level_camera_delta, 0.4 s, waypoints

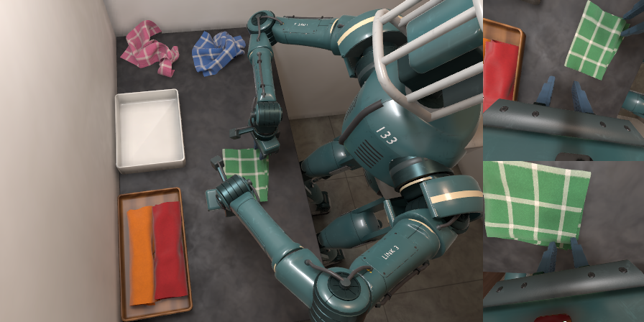R 118 1019 502, 1 100 -1, -41 2 91, 28. L 18 939 315, -5 97 24, 98 0 19, 34. Camera 1063, 5 91 42, 100 -6 0

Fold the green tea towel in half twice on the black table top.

R500524496501536500500 L500500500
